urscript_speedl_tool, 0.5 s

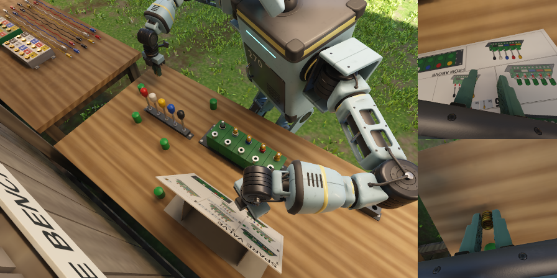R -300 843 938, 0 100 -1, 80 0 -60, 17. L 99 734 194, 0 100 1, 48 1 -88, 32. Base. Camera 904, -3 85 52, 100 3 0

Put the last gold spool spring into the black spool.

speedl(in_tool([-0.050, 0.225, -0.052, 0.00, 0.00, 0.00]), a=5) # right
rq_move(255) # right
speedl(in_tool([0.000, 0.000, 0.000, 0.00, 0.00, 0.00]), a=5) # left
rq_move(181) # left
set_base([0.000, 0.000, 0.000])
